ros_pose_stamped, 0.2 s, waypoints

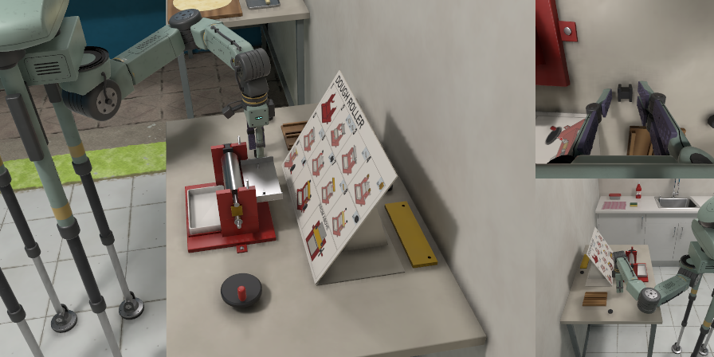R 635 -83 34, 0 0 -100, -6 100 0, 41. Base. Camera 532 -1299 889, 8 78 -62, 99 -14 -5
pose: {position: {x: 0.6351, y: -0.0833, z: 0.0340}, orientation: {x: 0.029, y: -1.000, z: -0.002, w: 0.002}}
gripper: {position: 0.0412}
base: {forward: 0.0000, left: 0.0000, turn_left: 0.000}

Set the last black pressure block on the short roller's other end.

pose: {position: {x: 0.6351, y: -0.0833, z: 0.0320}, orientation: {x: 0.029, y: -1.000, z: -0.002, w: 0.002}}
base: {forward: -0.0001, left: 0.0000, turn_left: 0.000}
